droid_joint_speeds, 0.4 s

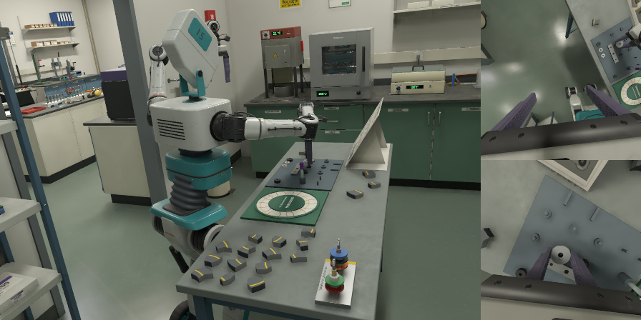R joints 77 26 -76 66 -104 93 86, 581 -191 867, 1 0 -100, -75 -67 0, 49. L joints 157 24 -137 66 -35 107 -155, 437 243 1277, 0 0 -100, 0 -100 0, 128. Torso joints 346. Base. Camera -918 -1236 1519, 66 67 -32, 69 -72 -10

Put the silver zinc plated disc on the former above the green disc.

[0.07, 0.49, 0.11, 0.58, 0.15, 0.22, 0.08, 0.68, 0.00, 0.00, 0.00, 0.00, 0.00, 0.00, 0.00, 0.00, 0.000, 0.000, 0.000, 0.000]
